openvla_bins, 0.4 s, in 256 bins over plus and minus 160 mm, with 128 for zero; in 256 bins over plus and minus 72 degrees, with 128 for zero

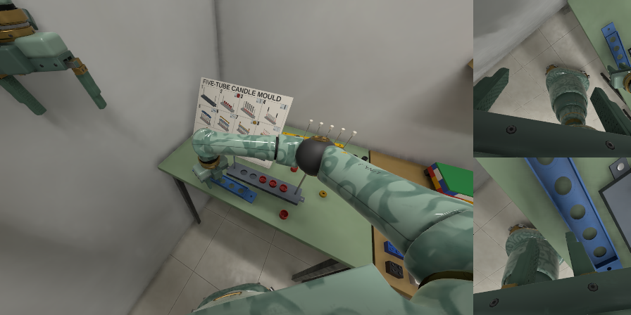R -84 95 606, 2 67 75, 78 -48 40, 36. L -362 -114 341, -1 67 74, 98 -15 14, 110. Base. Camera 1378, 0 -67 -74

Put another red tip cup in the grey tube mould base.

154 136 120 128 131 132 101 128 128 128 128 128 128 255 128 128 128
